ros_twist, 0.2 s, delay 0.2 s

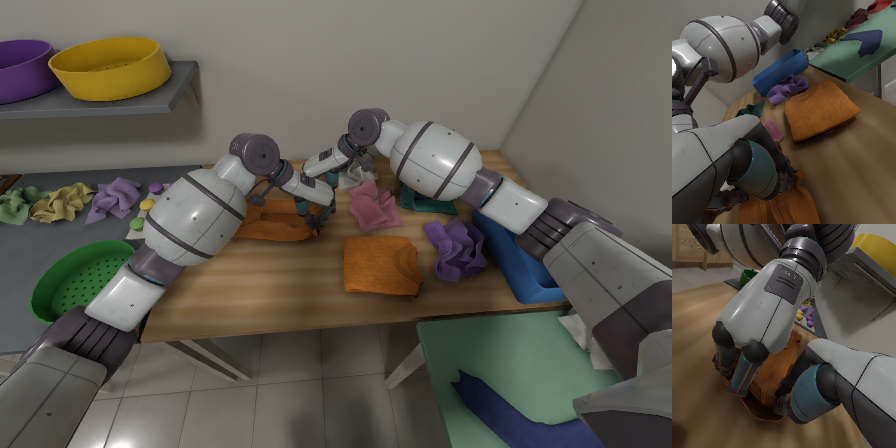R 740 -109 63, 0 3 -100, 30 95 3, 0, tips 22 48 154, 29 66 155, 4 57 153. L 646 -78 65, 1 0 -100, 11 99 0, 0, tips 20 -47 154, 31 -64 155, 6 -65 154. Base. Head -14 51. Camera 198 -18 617, 61 -15 -78, -24 -97 0

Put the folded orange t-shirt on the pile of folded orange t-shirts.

right_twist: {linear: {x: 0.002, y: 0.009, z: 0.016}, angular: {x: 0.00, y: 0.00, z: 0.00}}
right_gripper: {position: 0.000}
right_thumb: {thumb_x: 0.000, thumb_y: 0.000, thumb_z: 0.000}
right_index: {index_x: 0.000, index_y: 0.000, index_z: 0.000}
right_middle: {middle_x: 0.000, middle_y: 0.000, middle_z: 0.000}
left_twist: {linear: {x: 0.003, y: 0.009, z: 0.011}, angular: {x: 0.00, y: 0.00, z: 0.00}}
left_gripper: {position: 0.000}
left_thumb: {thumb_x: 0.000, thumb_y: 0.000, thumb_z: 0.000}
left_index: {index_x: 0.000, index_y: 0.000, index_z: 0.000}
left_middle: {middle_x: 0.000, middle_y: 0.000, middle_z: 0.000}
cmd_vel: {linear: {x: 0.000, y: 0.000}, angular: {z: 0.00}}
head: {pan: 0.00, tilt: 0.00}
